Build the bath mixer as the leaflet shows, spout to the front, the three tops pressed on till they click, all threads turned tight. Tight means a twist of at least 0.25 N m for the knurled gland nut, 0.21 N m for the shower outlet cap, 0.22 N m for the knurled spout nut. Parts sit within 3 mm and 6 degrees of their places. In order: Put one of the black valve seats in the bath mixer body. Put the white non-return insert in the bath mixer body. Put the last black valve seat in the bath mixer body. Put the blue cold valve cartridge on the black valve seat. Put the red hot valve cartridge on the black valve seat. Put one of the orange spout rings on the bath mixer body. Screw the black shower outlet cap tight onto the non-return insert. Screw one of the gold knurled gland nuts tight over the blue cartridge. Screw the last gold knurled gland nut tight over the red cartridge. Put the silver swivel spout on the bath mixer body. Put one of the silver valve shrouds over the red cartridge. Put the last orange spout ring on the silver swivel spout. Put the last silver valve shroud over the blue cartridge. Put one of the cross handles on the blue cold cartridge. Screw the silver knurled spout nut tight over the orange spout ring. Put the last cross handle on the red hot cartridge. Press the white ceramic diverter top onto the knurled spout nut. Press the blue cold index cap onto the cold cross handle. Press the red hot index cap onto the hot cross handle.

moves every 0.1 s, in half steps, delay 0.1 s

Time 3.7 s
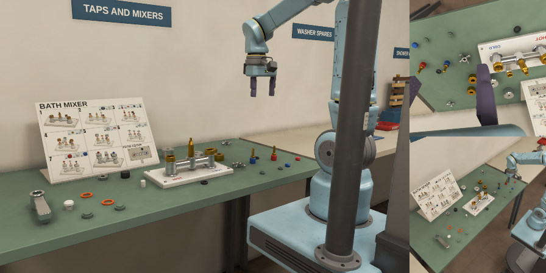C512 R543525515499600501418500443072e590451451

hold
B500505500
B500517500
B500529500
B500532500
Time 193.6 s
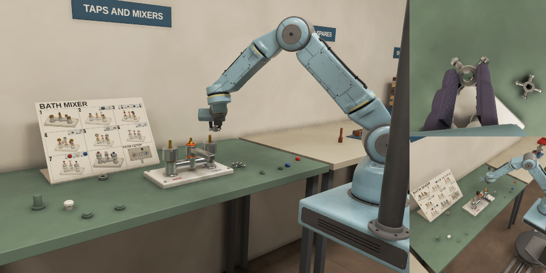C512 R515560572503569572600501495023e570476502

R480478396500498500500
R482490412
R486502436
R491506465
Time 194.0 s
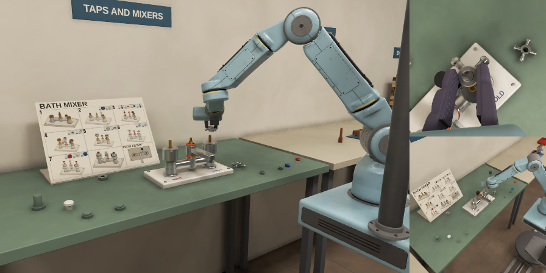C512 R511557552502569572600501496023e571473493

hold
hold
hold
R498516500
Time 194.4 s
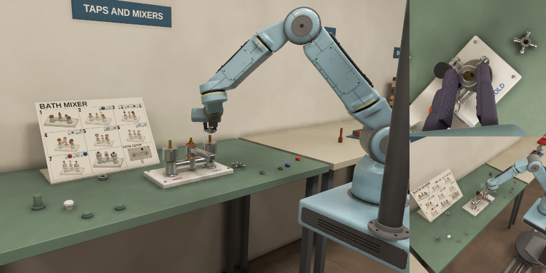C512 R510557551502569572600501496023e571474492

R499530502e486512512
R499534502
R499530502
R498522500
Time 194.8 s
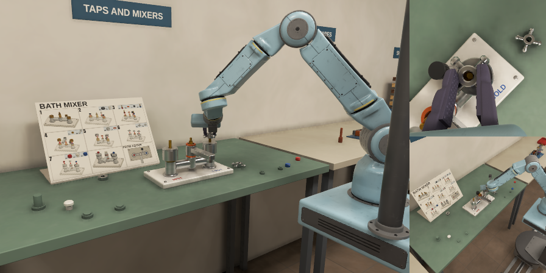C512 R510564551502569572600501496023e567476494

R500516500
R500508500
hold
hold
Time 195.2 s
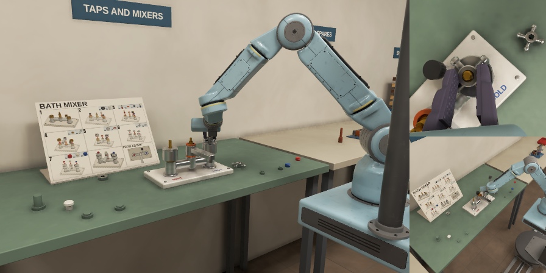C512 R510566551502569572600501496023e566477494

R500500500500500500512
hold
hold
hold
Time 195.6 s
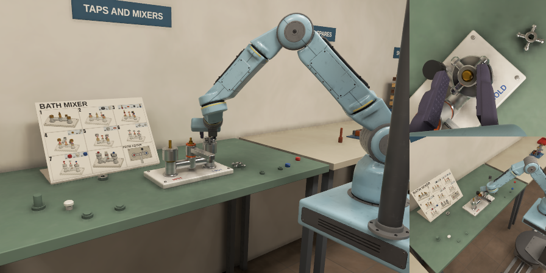C512 R510566551502569572600501496035e566477494

R500492500
R502476500
R504470499492500502500
R503478497478500502500
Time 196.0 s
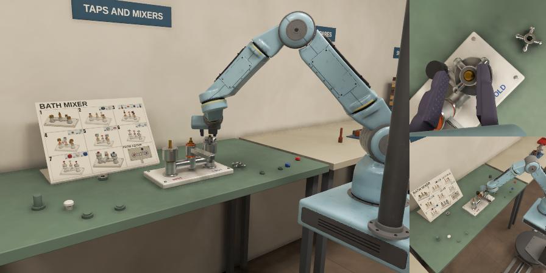C512 R510562551502571571600501496035e569475494

R501488496467500500500
R501492496463500501500
R500492494463500501500
R500492494463500501500
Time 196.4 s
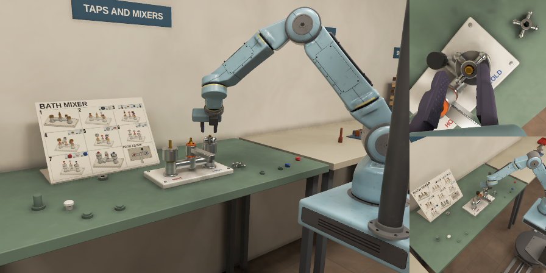C512 R511560550501586551600501496035e575472503

R499494494463500501500
R499492494463500501500
R500492494463500501500
R500492492463500501500
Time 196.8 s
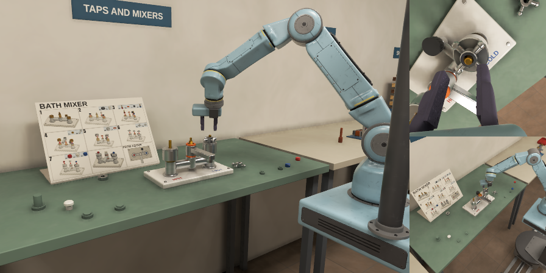C512 R510558549500597525600501497035e579473512

R500490494463500501500
R500490494465500501500
R501492496475500500500
R500496498
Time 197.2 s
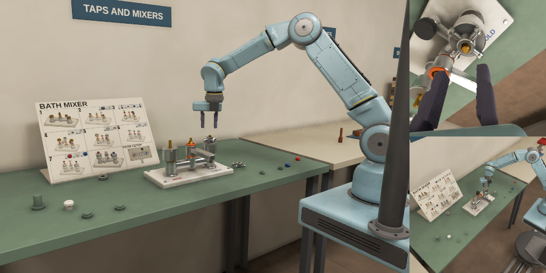C512 R511556547499600502600501497035e582475520

hold
R500500500500502500500
hold
hold
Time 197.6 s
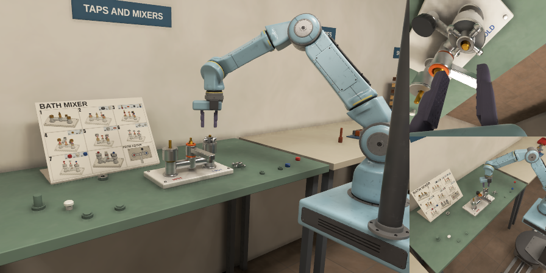C512 R511556547499600501600501496035e582475520

B500503500
B500511500
B500522500
B500534500
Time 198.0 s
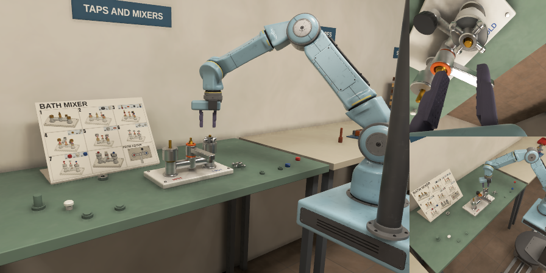C512 R507556545499600501600501496035e578475518

B501544500
B501552500
B500557501
B500561501
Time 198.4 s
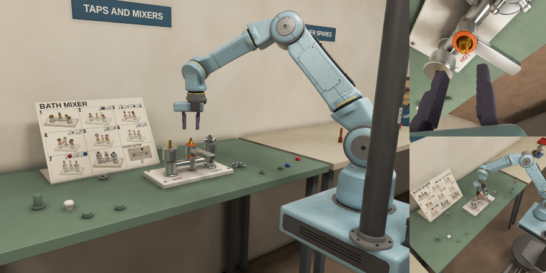C512 R489556532499600501600501496035e560475505

B501563500
B501563500
B500560500
B500555500
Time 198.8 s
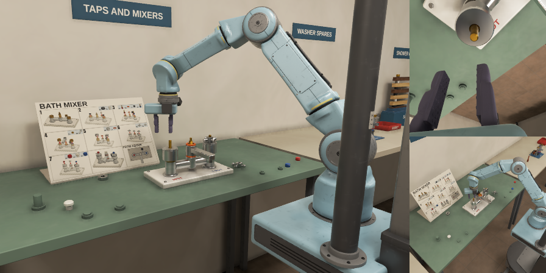C512 R467556516499600501600501496035e538475490

B501548500
B501539501
B500528501
B500517500
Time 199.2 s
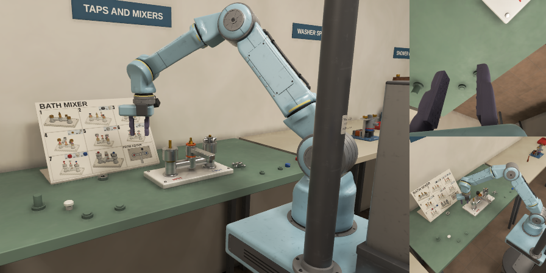C512 R452556506499600501600501496035e523475479

hold
hold
hold
hold
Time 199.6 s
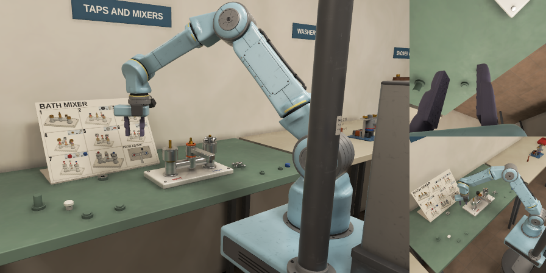C512 R451556506499600501600501496035e522475479

hold
hold
R485516512500498500514
R467532523500496500500
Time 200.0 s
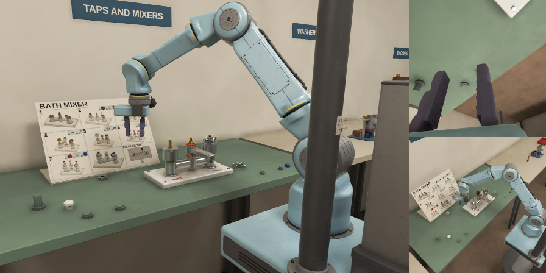C512 R450557506499600501600501497035e521476479

R451548535500494500500
R444554539500492500500
R440558542500490500500
R440558542500490500500
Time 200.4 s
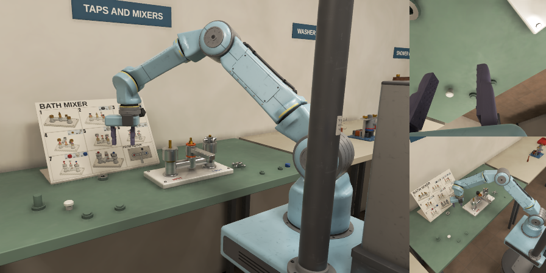C512 R438568515500600500600500502049e510490486

R439558542500490500500
R440558542500490500500
R444554539500490502500
R448550538502492501500
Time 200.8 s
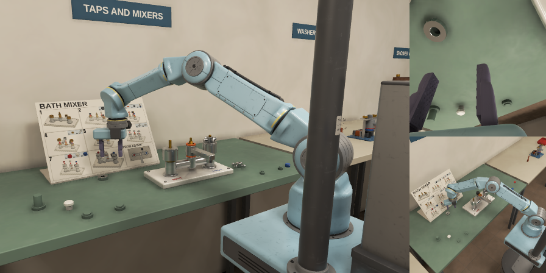C512 R425581524500600500600500510049e498510491

R455542532500494500500
R463536526500496500500
R478522518
R489510507500498502500
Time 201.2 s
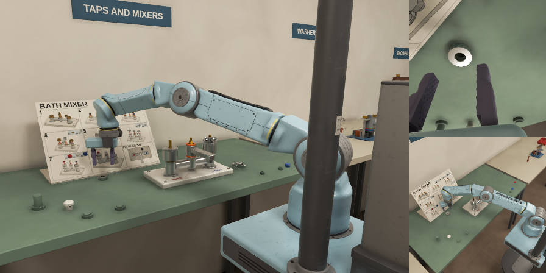C512 R418588529500600501599500513049e490530491

hold
hold
R500500498
R498514492
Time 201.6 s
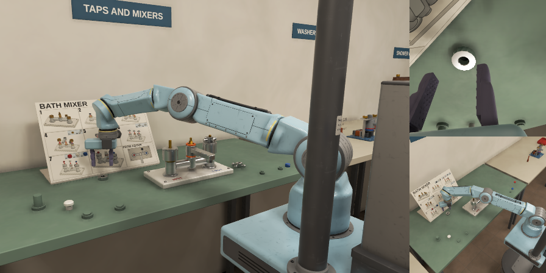C512 R417589530499600501599501514049e490530491

R497528486
R497540486
R498542492
R499536496
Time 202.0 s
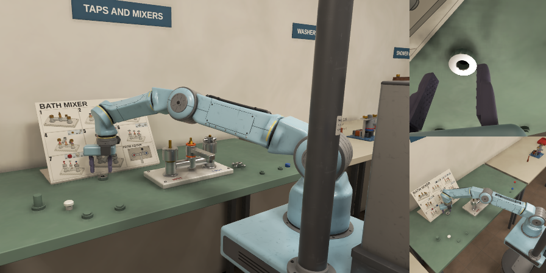C512 R417596527499600501599501514049e489532491

R498524499
hold
hold
hold
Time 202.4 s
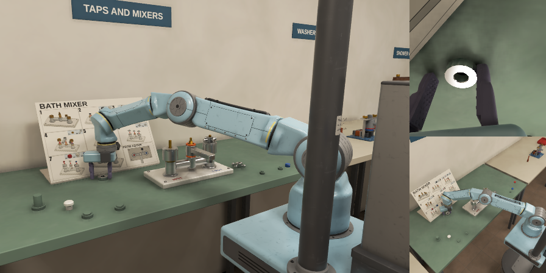C512 R416599527499600501599501514049e489533491

R500500500502500500460
R500502500502500500460
R500500500500500500460
R500500500500500500461
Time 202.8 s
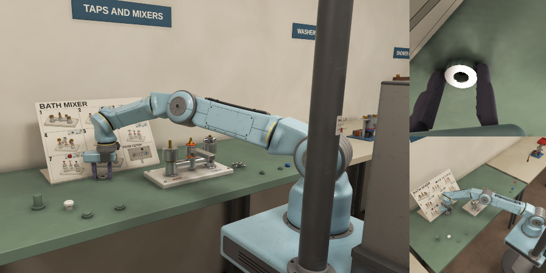C512 R417599527499600501599501514034e489533491

R500500500
hold
hold
hold
R504472501
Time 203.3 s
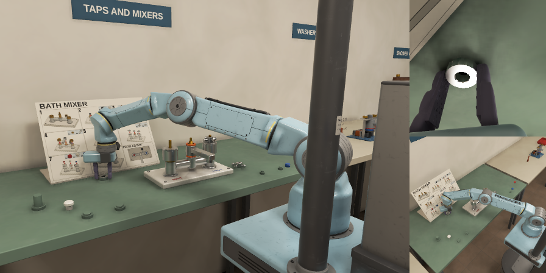C512 R417600527499600501599500514033e489533491

R511442503500498500500
R534422506500496500500
R558420510498494500500
R578424513498492500500
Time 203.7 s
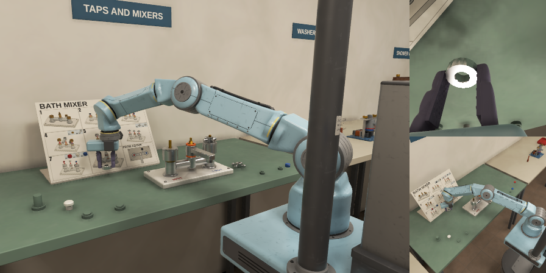C512 R424585528499600501599501516033e496517493

R586434513500492500500
R590440514500492500500
R593446516500492498500
R595450517500492498500
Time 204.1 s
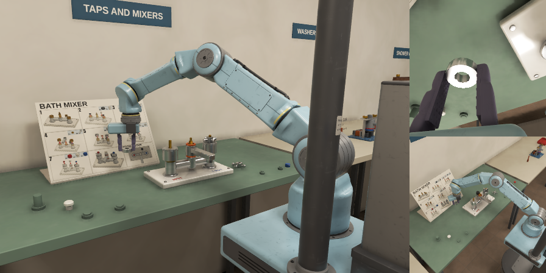C512 R443572531499600501597501523033e512495495

R597454517500492500500
R599458516500492500500
R599462516500490500500
R600466518500490498500
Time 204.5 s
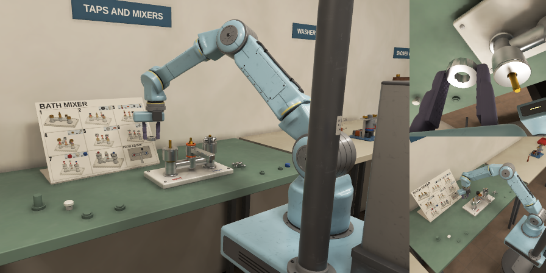C512 R465563534499600502596501529033e530480495

R601470518500492498500
R604480519500494500500
R601490518500494500500
R580510515498494500500
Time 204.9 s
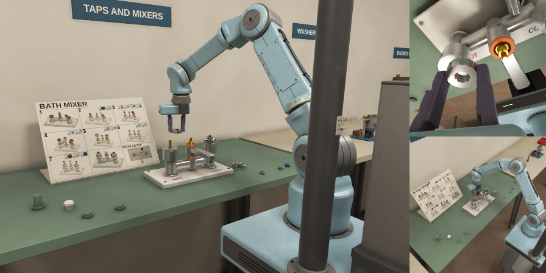C512 R487558538499600502594500535033e545471492

R551524508
R524520504500498498500
hold
hold
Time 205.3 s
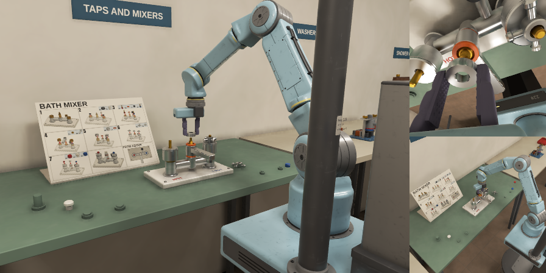C512 R494562539500600501593500536033e548471493

R499516502
R499532502
R499532502
R500520500
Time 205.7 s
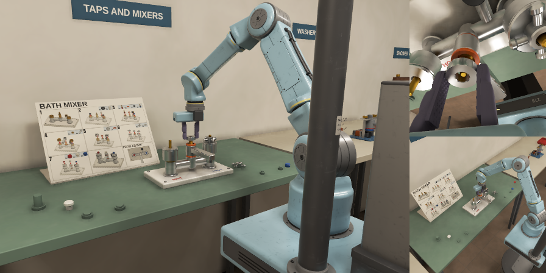C512 R494567540500600501593500536033e547473495

hold
R500506500
hold
hold
R500502494500546500500
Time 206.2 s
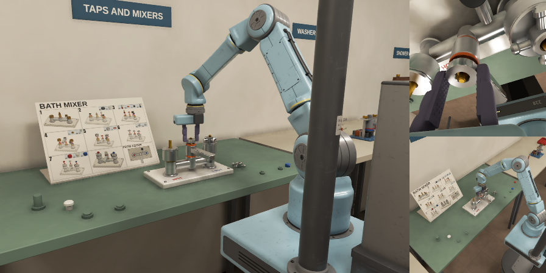C512 R494568540500600501593500536033e547473495

R501502487498594500500
R498502484498610500500
R494502485500610500500
R492502485500608500500
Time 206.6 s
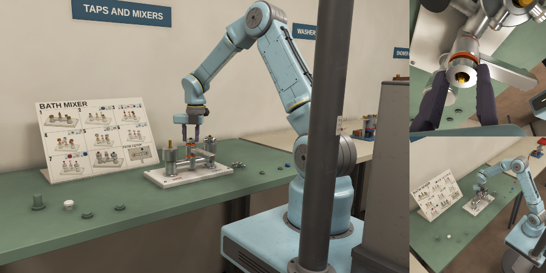C512 R494568536500600501593501463033e543471490

R489502488500608500500
R487502491500608500500
R486502493500610500500
R483502496500612500500e462502472
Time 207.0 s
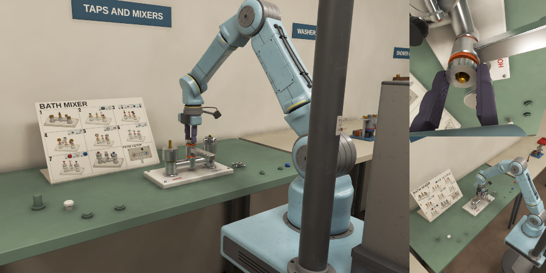C512 R491568534500600501536501407033e537470484

R483502498500612500500
R482502502500614500500
R483502506500616500500
R484502510500618500500
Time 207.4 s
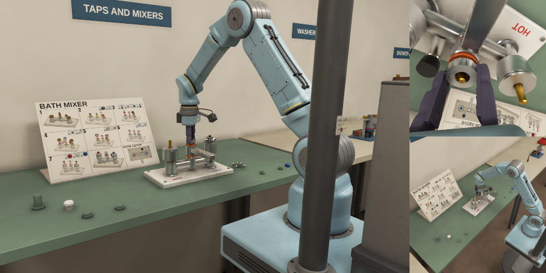C512 R488568534500600501454501411033e529471480

R487502514500620500500
R489502515500620500500
R492502517500618500500
R496502517500618500500
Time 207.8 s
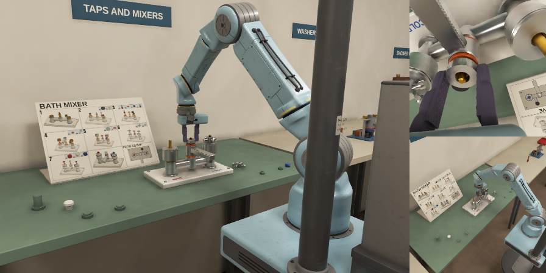C512 R486568537500600501402500481033e521475476

R501502518500618500500e461520483
R504502517500618500500e458522482
R508502516500618500500e463522483
R512502514500618500500e465522482
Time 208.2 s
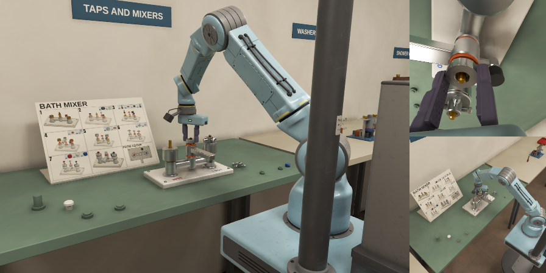C512 R487568541500600501423499563033e513479473

R513502511500620500500e464524480
R514502507500618500500e464524480
R516502504500618500500e464526478
R516502500500618500500e461528475
